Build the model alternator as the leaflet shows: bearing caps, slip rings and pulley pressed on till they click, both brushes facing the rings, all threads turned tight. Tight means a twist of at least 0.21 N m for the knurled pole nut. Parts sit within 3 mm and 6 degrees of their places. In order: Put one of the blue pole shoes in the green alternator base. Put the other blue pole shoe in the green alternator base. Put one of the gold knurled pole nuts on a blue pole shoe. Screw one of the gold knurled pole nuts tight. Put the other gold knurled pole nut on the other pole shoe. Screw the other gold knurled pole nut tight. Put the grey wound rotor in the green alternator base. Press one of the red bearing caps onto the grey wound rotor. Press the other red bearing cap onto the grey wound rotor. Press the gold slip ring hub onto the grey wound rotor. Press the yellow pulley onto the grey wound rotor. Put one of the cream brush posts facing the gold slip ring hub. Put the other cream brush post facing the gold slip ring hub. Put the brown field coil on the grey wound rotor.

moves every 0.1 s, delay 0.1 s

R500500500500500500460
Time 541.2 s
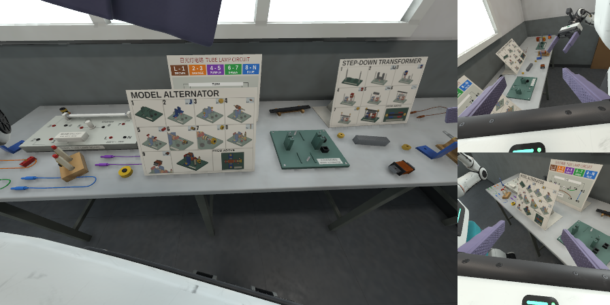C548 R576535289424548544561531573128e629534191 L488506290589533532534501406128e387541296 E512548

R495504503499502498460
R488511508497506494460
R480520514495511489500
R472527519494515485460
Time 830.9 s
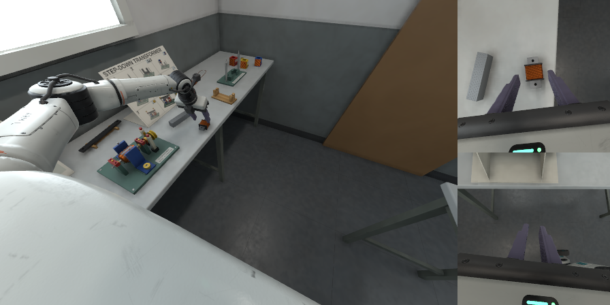C550 R608588246540587472441501419024e624523204 L461626406511591541596501472063e409549320 E525550

L501507503500501500500
L502515506500502499500
L503519508
L503519509
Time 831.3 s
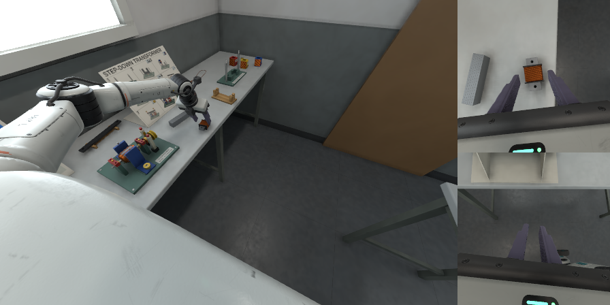C550 R608588246540587472441501419024e624523204 L462630407513591540596500471063e411551320 E525550

L503516507
L501512505
L500506503
hold
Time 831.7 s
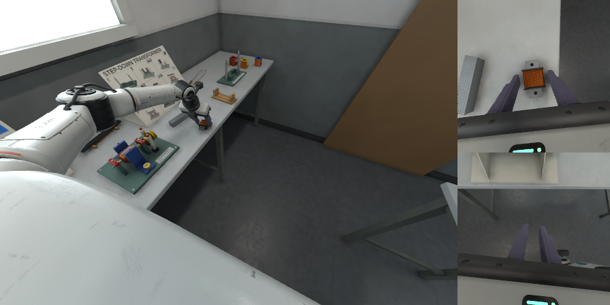C550 R608588246540587472441501419024e624523204 L463637410513591540596499470063e416554321 E525550

L500500500
hold
L500500500500500500461
hold
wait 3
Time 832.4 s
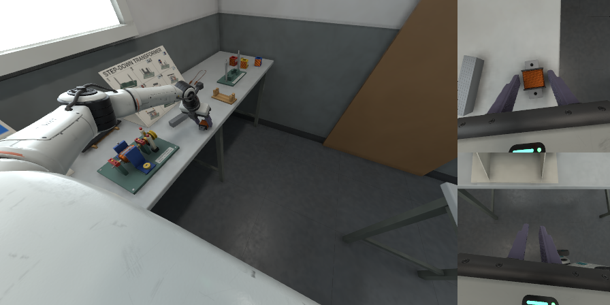C550 R608588246540587472441501419024e624523204 L463637410513591540596499471063e417555321 E525550

hold
hold
hold
L500487500e497490502
L500472500500499500500
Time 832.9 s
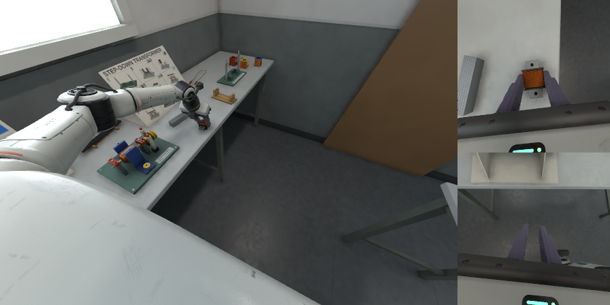C550 R608588246540587472441501419024e624523204 L463637410513591540596500470044e417555321 E525550

L500453501500497500500
L500441500500495500500
L497436499501493500500
L493438495501490500500
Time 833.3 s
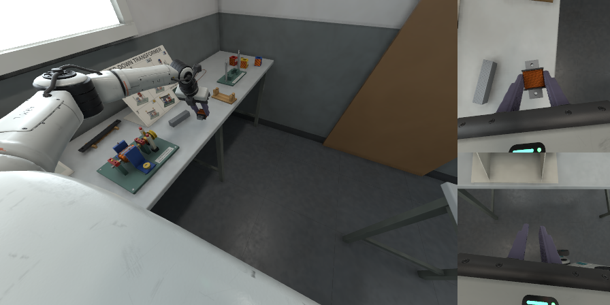C550 R609587246540587472441501419024e624523204 L463616410510591541597500476044e413546322 E525550

L480449484500484500500
L466463472500479500500
L456480463500477500500
L452492459500477499500
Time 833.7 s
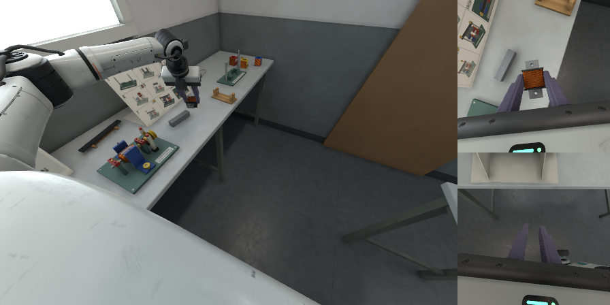C550 R608588246540587472441501419024e624523204 L452597401499590543600500501044e404537318 E525550

L451499457499477500500
L451499456499476500500
L451498456500476500500
L450499456500475500500
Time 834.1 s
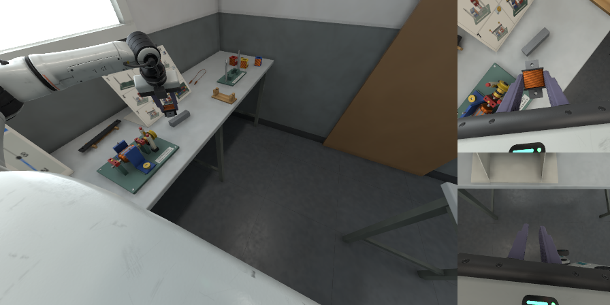C550 R608588246540587472441501419024e624523204 L431596382485591540594499535044e387537306 E525550

L451500455499474500500
L451500455499473500500
L451500455499473501500
L452501456500472501500
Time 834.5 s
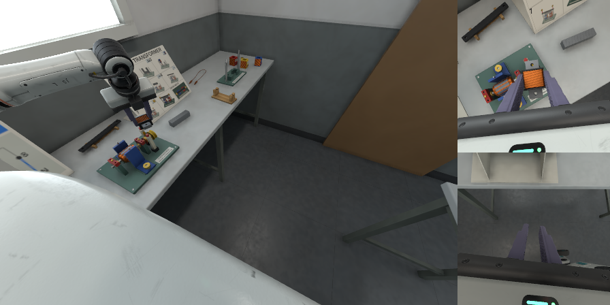C550 R609588246540587472441501419024e624523204 L410597363472591531573499568044e375538293 E525550

L458507461500475500500
L467515468499480500500
L481519481499488501500
L493518494
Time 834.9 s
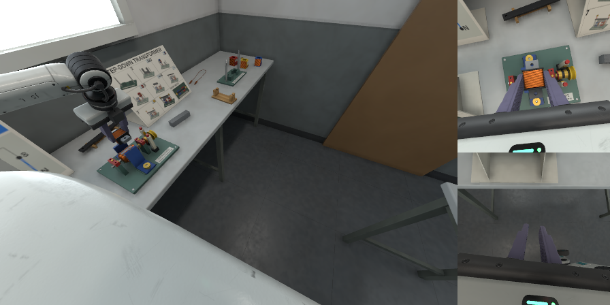C550 R609587246540587472441501419024e625523204 L394602348463591520547500588044e368538280 E525550

L499510499
hold
hold
hold
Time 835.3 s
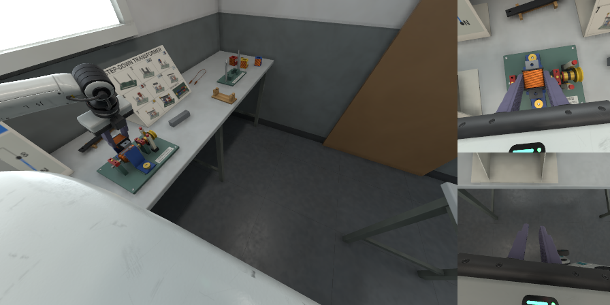C550 R609588246540587472441501419024e624523204 L393606347462591519546500589044e368538279 E525550

L501499500
L501500500
L501502500
L500503499
L500504499501499501500
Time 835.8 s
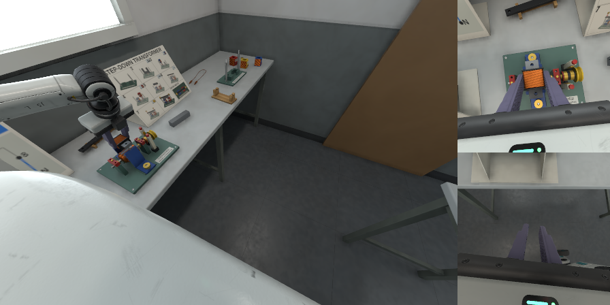C550 R609588246540587472441501419024e624523204 L394607347462591519546500589044e368538279 E525550

L500503499
L501503500
L501503500
L500503500
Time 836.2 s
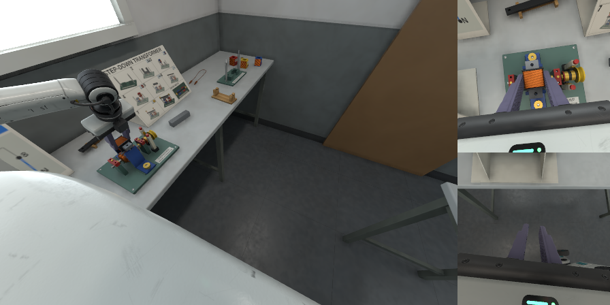C550 R609588246540587472441501419024e624523204 L394609347462590520545500589044e368538280 E525550

L500503499
L500504500
L500504500
L500504500
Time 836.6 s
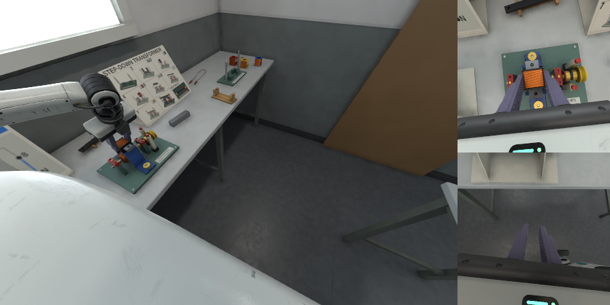C550 R609588246540587472441501419024e624523204 L393610347462590520545500589044e368538280 E525550

L500504500
L500506500
L500499500
hold
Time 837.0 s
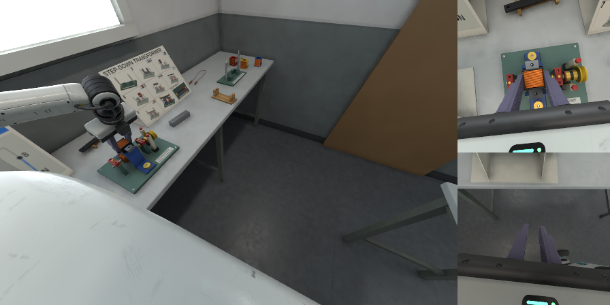C550 R608588247540587472441501419024e624523204 L393611348462590520545500589044e368538281 E525550

L500499500
hold
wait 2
L500500500500500500513
hold
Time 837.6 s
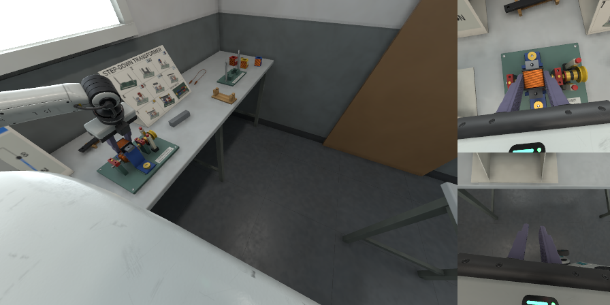C550 R609588246540587472441501419024e624523204 L393611347462590520545500589044e368538280 E525550

hold
hold
hold
L504491498
L509479495
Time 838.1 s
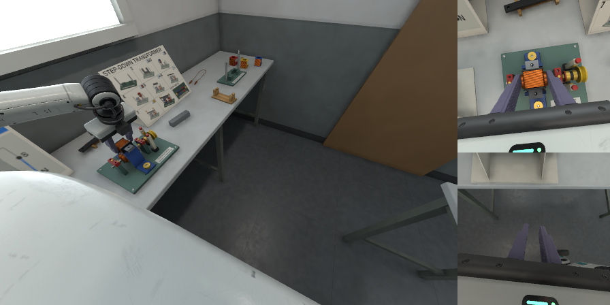C550 R608588246540587472441501419024e624523204 L393611347462590520545500589057e368538280 E525550

L513467493
L515459492
L515456492
L513456493
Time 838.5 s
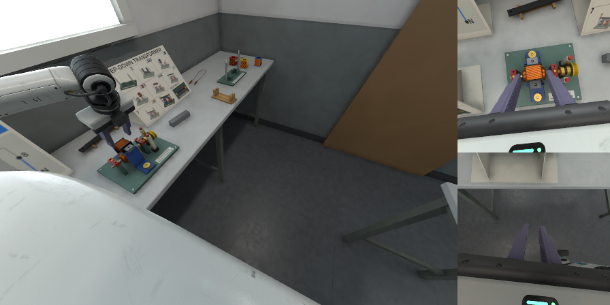C550 R608588246540587472441501419024e624523204 L398598345462590520545499589057e368538281 E525550

L509467496
L505483498
L502492499
L502493499
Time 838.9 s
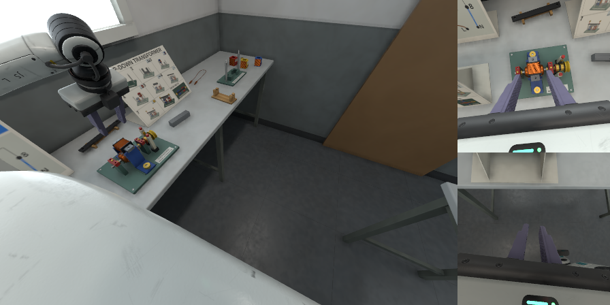C550 R608588246540587472441501419024e624523204 L403584342462590520545499589057e370537284 E525550

L502492499
L502493499
L502493499
L502494499
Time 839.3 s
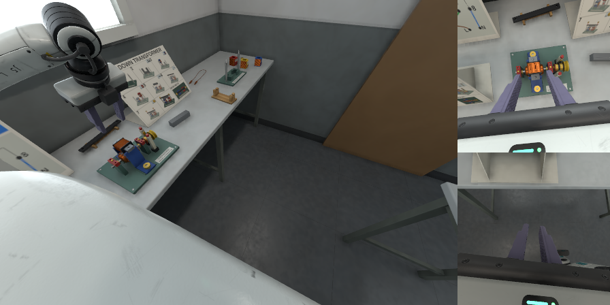C550 R608588246540587472441501419024e624523204 L403581342462590520545500589057e370537285 E525550

hold
L500499500
hold
hold
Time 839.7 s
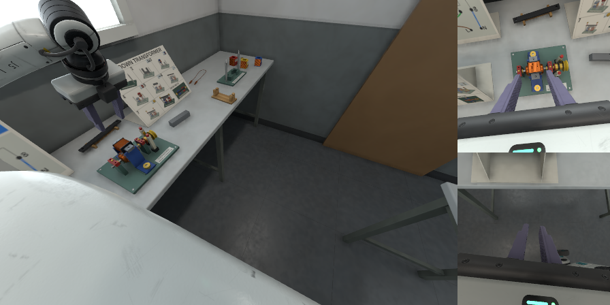C550 R608588246540587472441501419024e624523204 L404579342462590520545500589057e371537286 E525550

hold
hold
hold
hold
